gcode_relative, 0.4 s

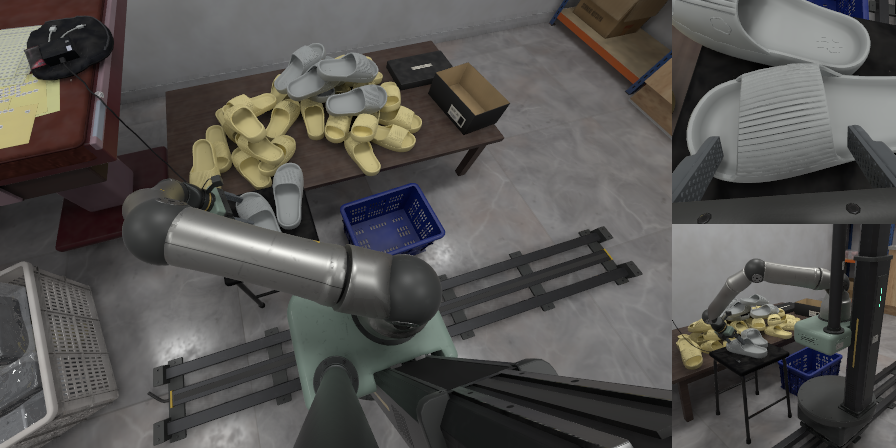R 469 307 502, 1 -60 -80, -97 -21 15, 104. Base. Camera -9 133 1271, 41 -12 -91, -29 -96 0

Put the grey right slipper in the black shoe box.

G91 G1 X0.3 Y-1.2 Z-7.0 A-0.2 B0.0 C0.1 S104.0
